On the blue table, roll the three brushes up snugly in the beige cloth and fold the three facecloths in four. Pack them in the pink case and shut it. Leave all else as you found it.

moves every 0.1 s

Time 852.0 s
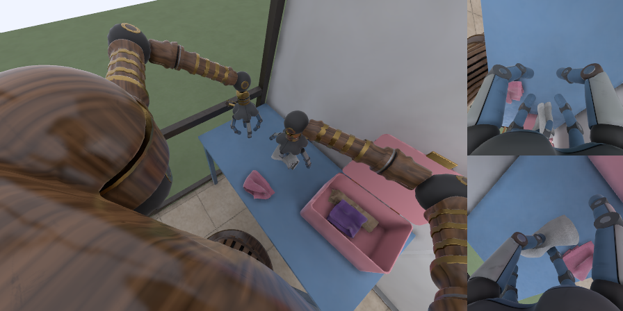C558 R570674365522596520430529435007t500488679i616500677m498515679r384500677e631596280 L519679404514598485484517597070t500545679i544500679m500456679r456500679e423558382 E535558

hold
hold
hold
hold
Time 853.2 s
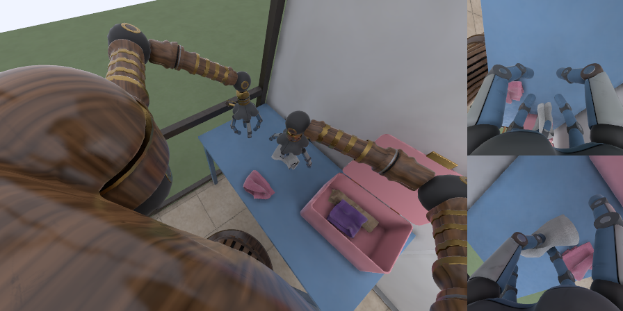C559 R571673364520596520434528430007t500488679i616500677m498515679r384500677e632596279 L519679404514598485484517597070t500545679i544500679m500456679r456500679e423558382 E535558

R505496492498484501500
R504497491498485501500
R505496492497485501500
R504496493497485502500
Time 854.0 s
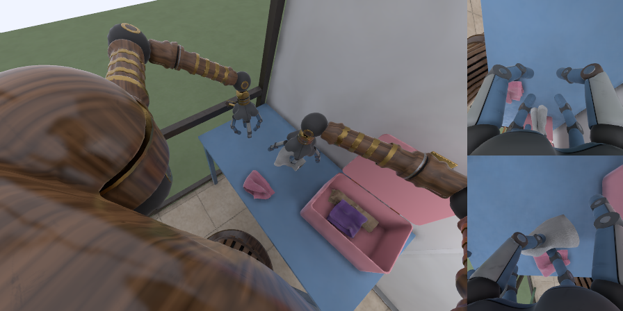C558 R574672358508598519473521406007t500488679i616500677m496515679r384500677e641589272 L519679404514598485484517597070t500545679i544500679m500456679r456500679e423558382 E535558

R504496492497485501500
R504497492497485502500
R504497493497485502500
R504496493498485501500
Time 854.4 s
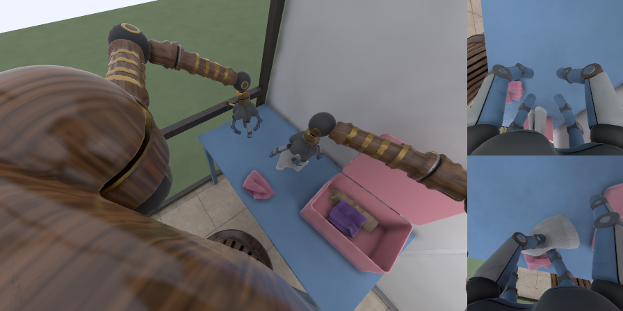C558 R575671356503599516493517402007t500488679i616500677m496515679r384500677e644586269 L519679404514598485484517597070t500545679i544500679m500456679r456500679e423558382 E535558

R504497494498485500500
R503498494497485499500
R502497495497485499500
R502497495498485499500
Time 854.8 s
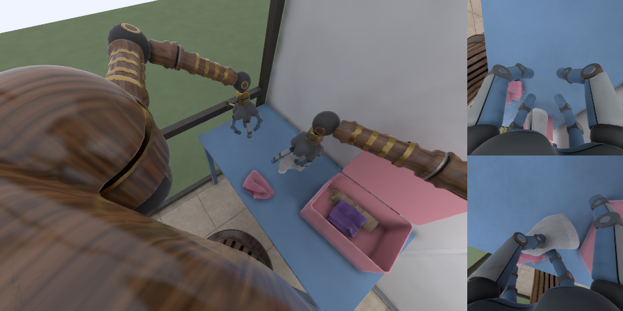C558 R576671354500599513519512403007t500489678i616500677m495515679r384500677e645583268 L519679404514598485484517597070t500545679i544500679m500456679r456500679e423558382 E535558

R502497495498485499500
R502497495497485499500
R502497495498484499500
R502498495498484499500
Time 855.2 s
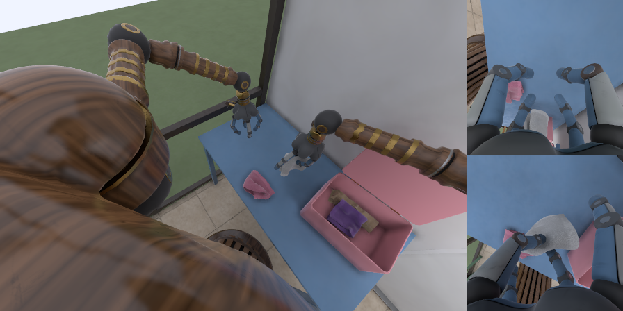C558 R577671352499600509539509408006t500489678i616500677m494515679r384500677e646580268 L519679404514598485484517597070t500545679i544500679m500456679r456500679e423558382 E535558

R502498495497485499500
R501497495497485499500
R502497495498485499500
R503498495498485499500
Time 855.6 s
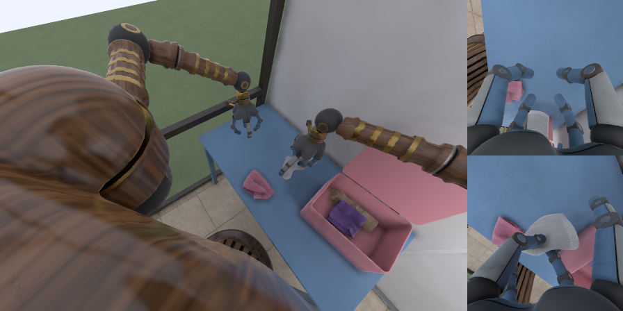C558 R578670350499600505562504422006t500489678i616500677m494515679r384500677e646577269 L519679404514598485484517597070t500545679i544500679m500456679r456500679e423558382 E535558

R503498495498485499500
R502497495497485500500
R501497495497485499500
R502497496498486499500
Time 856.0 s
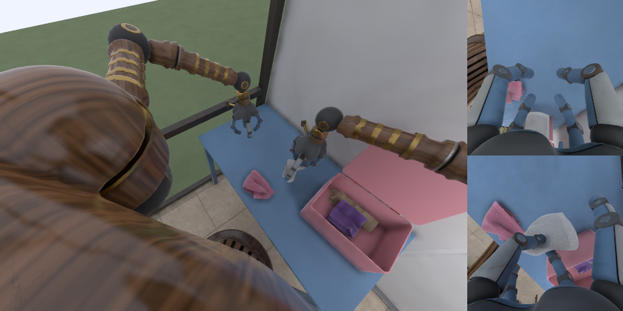C558 R578670348500600501579501438006t500489678i616500677m493515679r384500677e645574271 L519679404514598485484517597070t500545679i544500679m500456679r456500679e422558382 E535558

R501498497499492499500
hold
R500498498500499500500
R500498498
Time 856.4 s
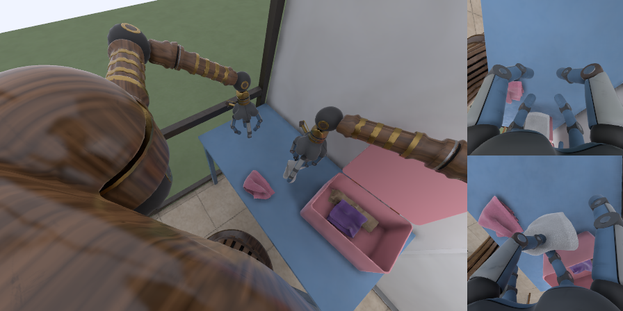C558 R579670348500600500582500442006t500489678i616500677m493515679r384500677e645573271 L519679404514598485484517597070t500545679i544500679m500456679r456500679e423558382 E535558

hold
hold
hold
hold
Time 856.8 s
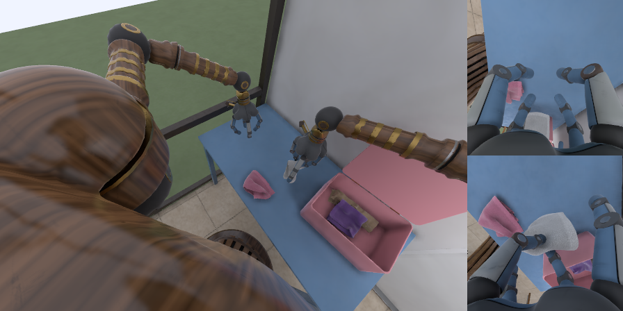C558 R579670348500600500582500442006t500489678i616500677m493515679r384500677e645573271 L519679404514598485484517597070t500545679i544500679m500456679r456500679e423558382 E535558

hold
R501498497500494501500
R502498496500487502500
R503497496500485502500
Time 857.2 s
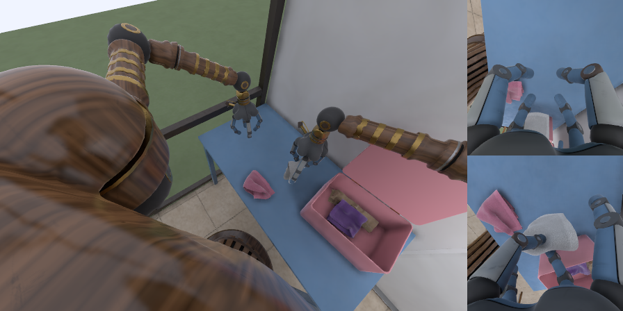C558 R579670347499600500587501450006t500489678i616500677m493514679r384500677e646573270 L519679404514598485484517597070t500545679i544500679m500456679r456500679e423558382 E535558

R503497496499485502500
R502498496499485502500
R502498496500485502500
R502498496500485503500
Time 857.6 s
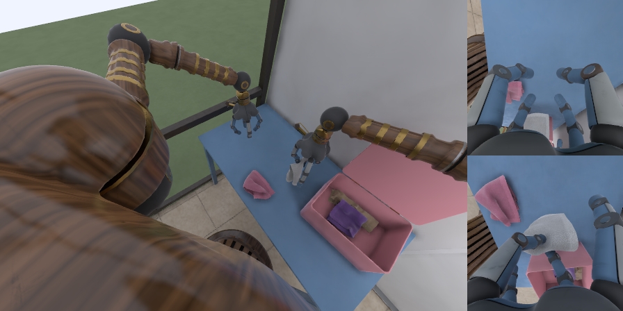C558 R580669346495600498597504475006t500489678i616500677m492514678r384500677e647572269 L519679404514598485484517597070t500545679i544500679m500456679r456500679e423558382 E535558

R502497496500485503500
R502497496500485502500
R502498496499485502500
R502498496499485502500
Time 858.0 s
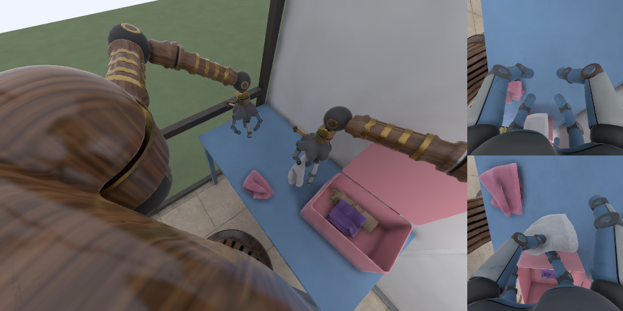C558 R581669345492600496600508498006t500489678i616500677m492514678r384500677e648572267 L519679404514598485484517597070t500545679i544500679m500456679r456500679e422558382 E535558

R502498497500485502500
R503497497500486502500
R503497496499486502500
R502498496499485502500
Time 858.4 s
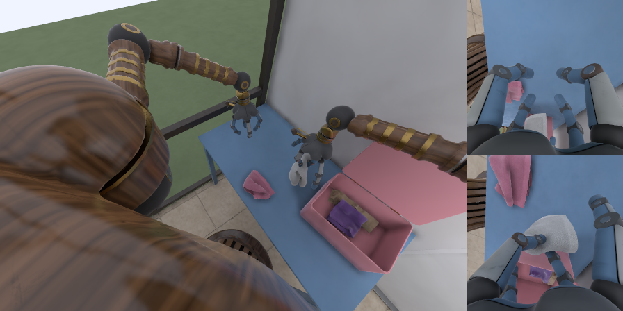C558 R582669344491599493597511520006t500489678i616500677m492514678r384500677e648572267 L519679404514598485484517597070t500545679i544500679m500456679r456500679e422558382 E535558

R502498496500485502500
R502498496500485502500
R502497496500486502500
R501498497500492501500
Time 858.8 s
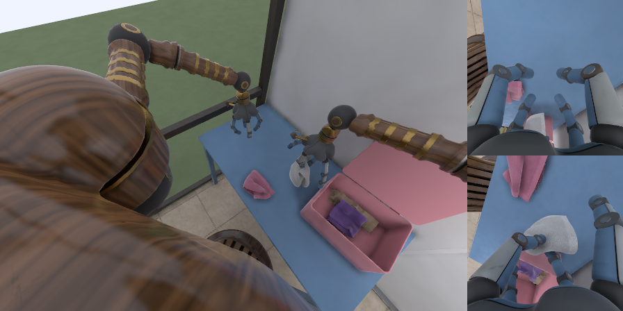C558 R582669343489599491591513539005t500489678i616500677m492514678r384500677e648571266 L519679404514598485484517597070t500545679i544500679m500456679r456500679e422558382 E535558

hold
hold
R500498499500500500500
hold
hold
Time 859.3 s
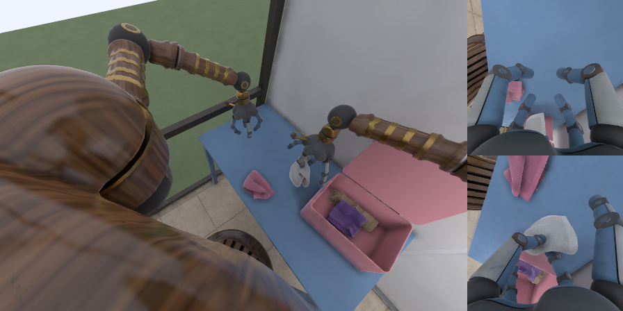C558 R582669343489599491590513541005t500489678i616500677m492514678r384500677e648571267 L519679404514598485484517597070t500545679i544500679m500456679r456500679e422558382 E535558

hold
hold
hold
hold
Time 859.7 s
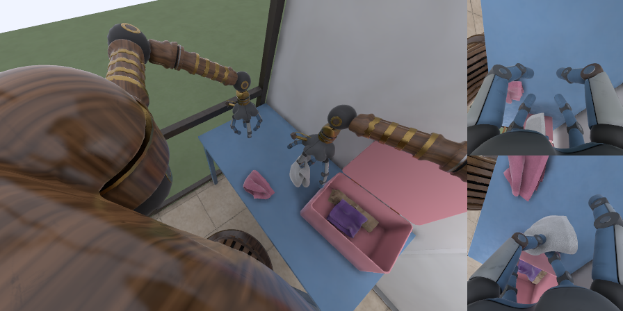C558 R582669343489599491590513541005t500489678i616500677m492514678r384500677e648571267 L519679404514598485484517597070t500545679i544500679m500456679r456500679e422558382 E535558

hold
L516497501500507500500t500503500i503500500m500497500r497500500
L532496504500513499500t500508500i509500500m500491500r491500500
L539495506500515499500t500513500i514500500m500486500r486500500e540514510
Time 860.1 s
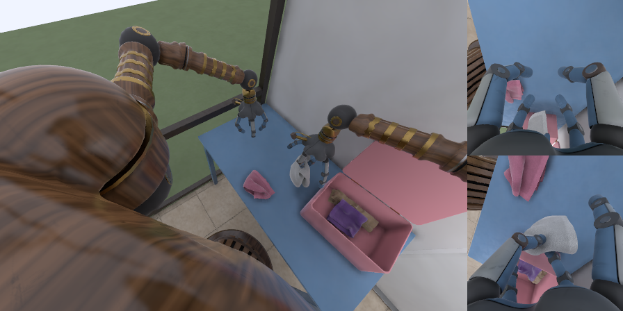C558 R582669343490599491590513541005t500489678i616500677m492514678r384500677e649571267 L528678405513598483496517598081t500551679i550500679m500450679r450500679e429560384 E535558

L538496506500516500500t500516500i517500500m500483500r483500500e541511508
Re498506501 L537495505500516499500e541512507
L536495504501515499500
R499499497500499500500 L536496504501515499500
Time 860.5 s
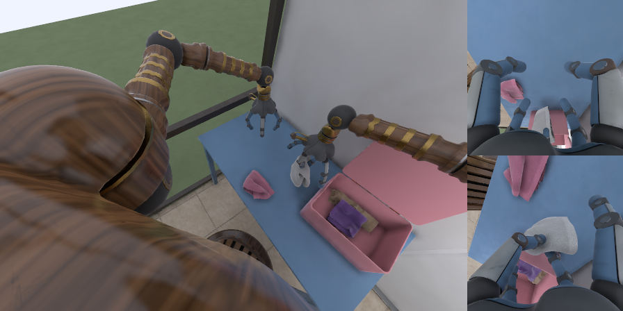C558 R582669343489599491590514541005t500489678i616500677m492514678r384500677e648572266 L544677408510598480521518596108t500564679i564500679m500436679r436500679e445564387 E535558

L537494504500515499500
R500498499 L537496501500515499500e545513500
L537497496500515499500e545510498
L536497491500514499500e545510497
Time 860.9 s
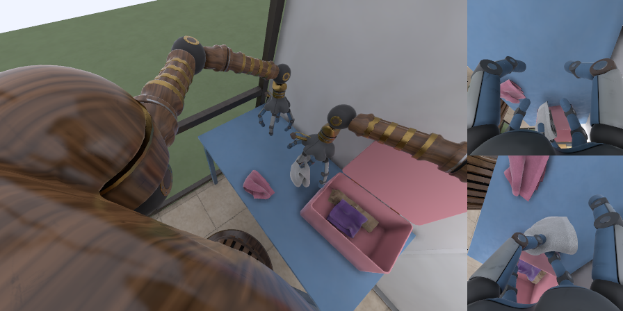C559 R582669343490599490590514541005t500489678i616500677m492514678r384500677e648572266 L560676408506597477543518589109t500564679i564500679m500436679r436500679e463568387 E535558

L536498489500514499500
L535498488500514499500
L535498488500514499500
L535498488500514499500e547510489
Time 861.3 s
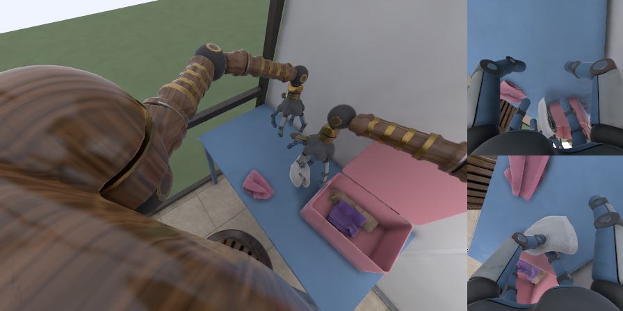C558 R582668343490599490590513541005t500489678i616500677m492514678r384500677e648572267 L575676403502597475561519577109t500564679i564500679m500436679r436500679e479572384 E535558

L536498488500514499500e548509486
L536498488500514499500e548511483
L533498488500514499500e545512481
L520498492500508499500e530510486
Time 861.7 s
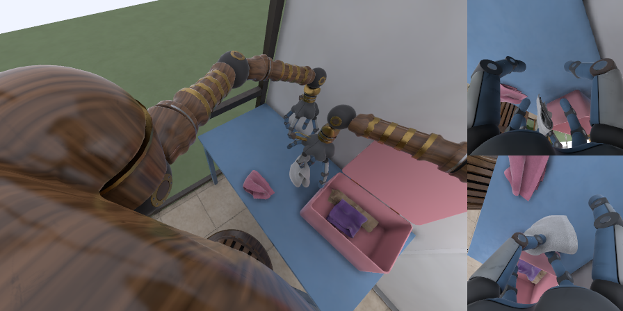C558 R582669343489599491590514541005t500489678i616500677m492514678r384500677e647572267 L590676399497597474576519562109t500564679i564500679m500436679r436500679e498574378 E535558

hold
L498498499
hold
hold
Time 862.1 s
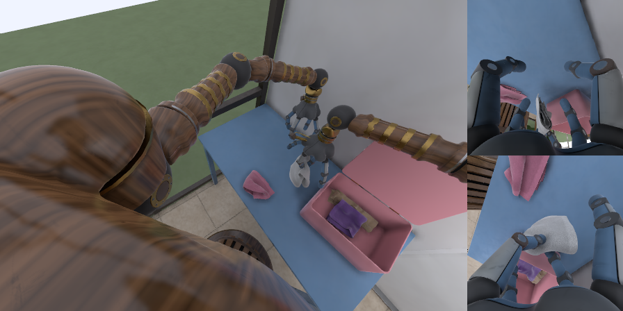C558 R582669343489599491590514541005t500489678i616500677m492514678r384500677e648572266 L590677399498597474576518562109t500564679i564500679m500436679r436500679e500575377 E535558

hold
hold
R500491496500506499500
R501484493500511498500
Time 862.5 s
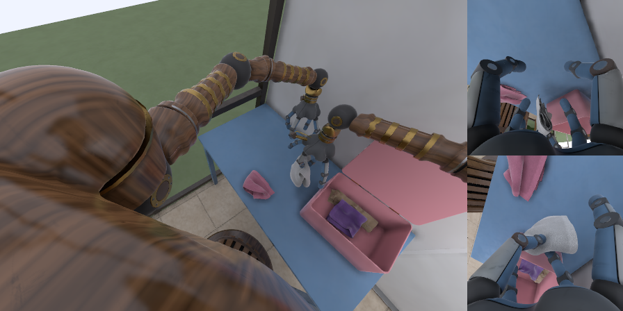C558 R582667342490599491593513536005t500489678i616500677m492514678r384500677e648572266 L590677399498597474576518562109t500564679i564500679m500436679r436500679e499575377 E535558

R501482492500512498500
R501482492500513498500
R501482492500513498500
R501482493499512498500
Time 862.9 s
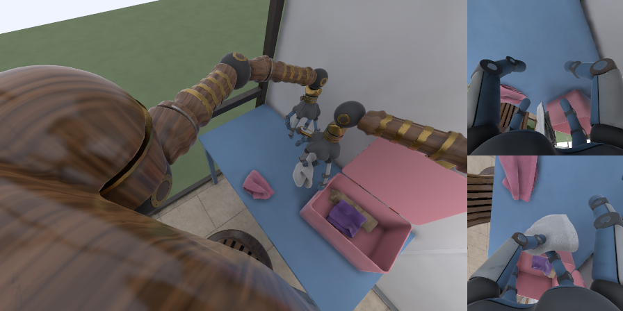C558 R583660339491599493598510517006t500489678i616500677m493514678r384500677e651567263 L590677399498597474576518562109t500564679i564500679m500436679r436500679e499575378 E535558

R501483493499512499500
R501485493500513499500
R502486493500513498500 L499498499
R503486493499512498500
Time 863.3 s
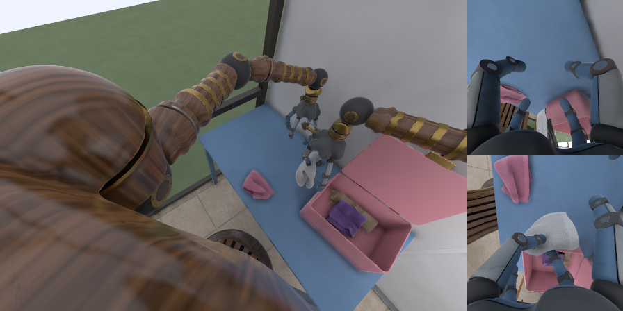C558 R584655337492600494600508499006t500489678i616500677m494515678r384500677e652562260 L590677399498597474576518562109t500564679i564500679m500436679r436500679e499575377 E535558

R502487493499512499500
R502488494500513499500
R503488494500513498500
R503487493500513498500
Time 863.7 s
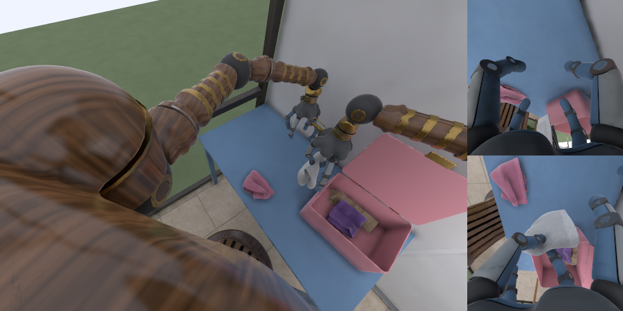C558 R585649334494600495597505477006t500489678i616500677m495515679r384500677e654559258 L590677399498597474576518562109t500564679i564500679m500436679r436500679e499575378 E535558

R502487493500512499500
R502487493500512499500
R502487494499513498500
R503488494499513498500
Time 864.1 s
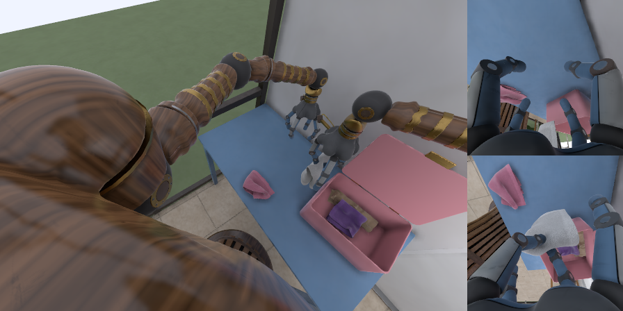C558 R587644331495600496591503459006t500489678i616500677m496515679r384500677e655555255 L590677399498597474576518562109t500564679i564500679m500436679r436500679e499575378 E535558

R504489492500512499500e504500492
R506491489500512499500
R509493485500513499500
R512495481500513499500
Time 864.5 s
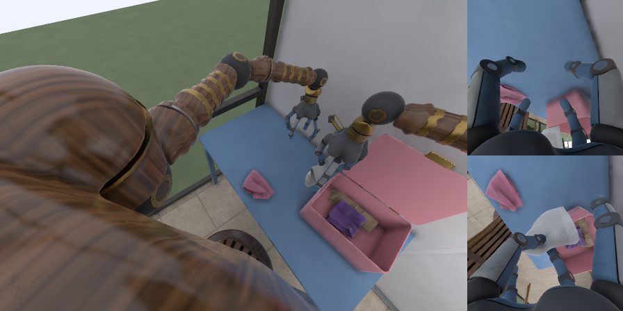C558 R591641326496600497581501441006t500489678i616500677m497515679r384500677e657553249 L590677399498597474576518562109t500564679i564500679m500436679r436500679e499575377 E535558

R514496480500512499500
R514496481499512499500
R514496481499513500500
R514497481499513500500
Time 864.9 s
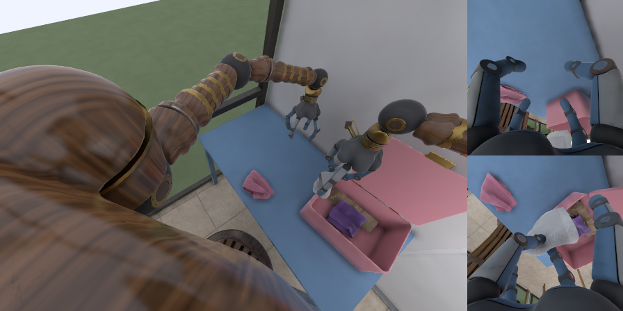C558 R597640318496600497568501427006t500489678i616500677m498515679r384500677e661551239 L590677399498597474576518562109t500564679i564500679m500436679r436500679e499575378 E535558

R513496481500512499500
R513496481500512499500
R513496481499512499500
R512496482499512499500
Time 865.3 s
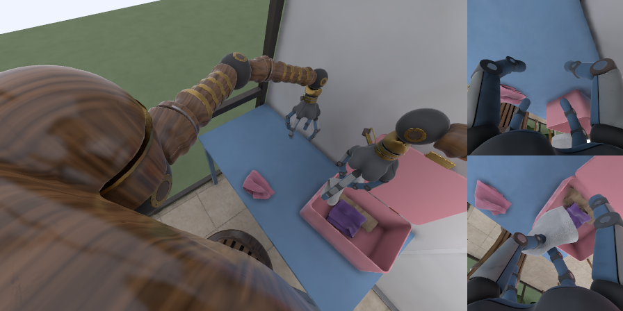C558 R604639310497600498553500415006t500489678i616500677m499515679r384500677e664549228 L590677399498597474576518562109t500564679i564500679m500436679r436500679e499575378 E535558

R507497489
R501498497500502500500 L499498499500501500500
R499498500
hold
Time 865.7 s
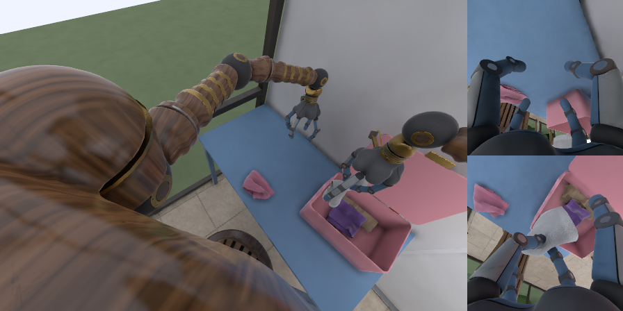C558 R605639308497600498550500413006t500489678i616500677m499515679r384500677e664548225 L590677399498597474577518562109t500564679i564500679m500436679r436500679e500575378 E535558

hold
L498498499
R498498500
R497498501
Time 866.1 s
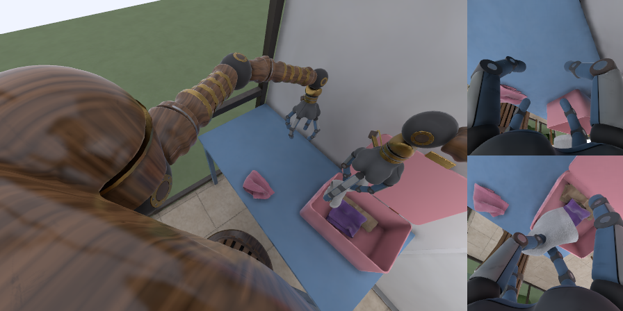C558 R605639308497600498550499413006t500489678i616500677m499515679r384500677e664548225 L590677399497597474577518562109t500564679i564500679m500436679r436500679e500575378 E535558

hold
hold
hold
hold
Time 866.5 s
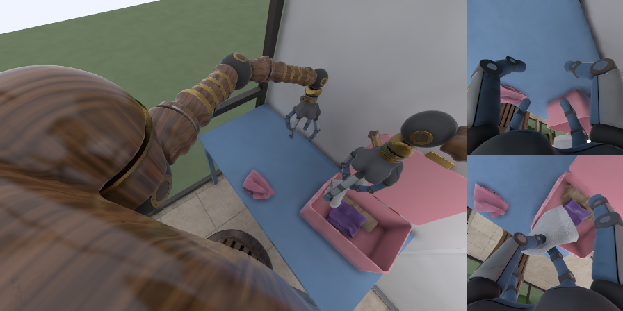C558 R605639308497600498550499413006t500489678i616500677m499515679r384500677e664548225 L590677399497597474577518562109t500564679i564500679m500436679r436500679e500575378 E535558

hold
hold
hold
hold
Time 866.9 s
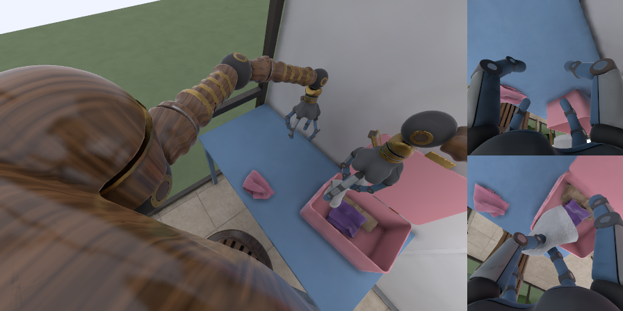C558 R605639308497600498550499413006t500489678i616500677m499515679r384500677e664548225 L590677399497597474577518562109t500564679i564500679m500436679r436500679e500575378 E535558

hold
hold
hold
hold
